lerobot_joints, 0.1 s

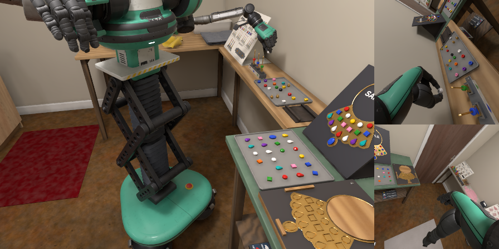R joints 63 114 -31 127 105 -73 24, 342 -377 1241, 0 0 -100, 100 0 0, 96, tips 15 -12 123, 21 106 124, 4 106 125, -13 107 122, -28 104 102. L joints -46 31 69 101 89 -65 -83, 202 651 943, 22 36 -91, -90 44 -4, 4, tips 14 -33 125, 16 -59 126, 6 -44 70, -10 -41 62, -21 -40 56. Torso joints 331. Base. Camera 780 -553 1334, -59 59 -55, 73 69 -4
{"right_j1.pos": 63.0, "right_j2.pos": 114.1, "right_j3.pos": -30.9, "right_j4.pos": 127.2, "right_j5.pos": 105.1, "right_j6.pos": -72.7, "right_j7.pos": 23.8, "right_grip.pos": 100, "right_thumb_x.pos": 14.9, "right_thumb_y.pos": -12.0, "right_thumb_z.pos": 123.1, "right_index_x.pos": 21.1, "right_index_y.pos": 105.6, "right_index_z.pos": 124.2, "right_middle_x.pos": 4.0, "right_middle_y.pos": 106.3, "right_middle_z.pos": 125.3, "right_ring_x.pos": -12.5, "right_ring_y.pos": 106.7, "right_ring_z.pos": 121.6, "right_little_x.pos": -28.2, "right_little_y.pos": 104.4, "right_little_z.pos": 102.2, "left_j1.pos": -46.4, "left_j2.pos": 30.9, "left_j3.pos": 68.5, "left_j4.pos": 101.1, "left_j5.pos": 88.6, "left_j6.pos": -64.6, "left_j7.pos": -82.9, "left_grip.pos": 4, "left_thumb_x.pos": 14.4, "left_thumb_y.pos": -32.6, "left_thumb_z.pos": 124.6, "left_index_x.pos": 16.1, "left_index_y.pos": -59.4, "left_index_z.pos": 125.7, "left_middle_x.pos": 6.4, "left_middle_y.pos": -43.8, "left_middle_z.pos": 69.7, "left_ring_x.pos": -9.7, "left_ring_y.pos": -40.8, "left_ring_z.pos": 61.7, "left_little_x.pos": -21.1, "left_little_y.pos": -40.1, "left_little_z.pos": 55.7, "t1.pos": 331.2, "forward.pos": 0.0, "left.pos": 0.0, "turn_left.pos": 0.0}

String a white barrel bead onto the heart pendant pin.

{"right_j1.pos": 62.9, "right_j2.pos": 114.1, "right_j3.pos": -30.8, "right_j4.pos": 127.2, "right_j5.pos": 105.0, "right_j6.pos": -72.8, "right_j7.pos": 23.8, "right_grip.pos": 100, "right_thumb_x.pos": 14.9, "right_thumb_y.pos": -12.0, "right_thumb_z.pos": 123.1, "right_index_x.pos": 21.1, "right_index_y.pos": 105.6, "right_index_z.pos": 124.3, "right_middle_x.pos": 3.9, "right_middle_y.pos": 106.3, "right_middle_z.pos": 125.3, "right_ring_x.pos": -12.6, "right_ring_y.pos": 106.7, "right_ring_z.pos": 121.6, "right_little_x.pos": -28.2, "right_little_y.pos": 104.3, "right_little_z.pos": 102.2, "left_j1.pos": -47.7, "left_j2.pos": 29.5, "left_j3.pos": 73.8, "left_j4.pos": 95.2, "left_j5.pos": 92.7, "left_j6.pos": -69.4, "left_j7.pos": -90.9, "left_grip.pos": 0, "left_thumb_x.pos": 15.3, "left_thumb_y.pos": -38.0, "left_thumb_z.pos": 123.2, "left_index_x.pos": 16.5, "left_index_y.pos": -54.7, "left_index_z.pos": 125.0, "left_middle_x.pos": 6.4, "left_middle_y.pos": -43.7, "left_middle_z.pos": 69.5, "left_ring_x.pos": -9.9, "left_ring_y.pos": -41.0, "left_ring_z.pos": 62.5, "left_little_x.pos": -20.8, "left_little_y.pos": -40.2, "left_little_z.pos": 55.6, "t1.pos": 331.2, "forward.pos": 0.2, "left.pos": 0.0, "turn_left.pos": 0.0}
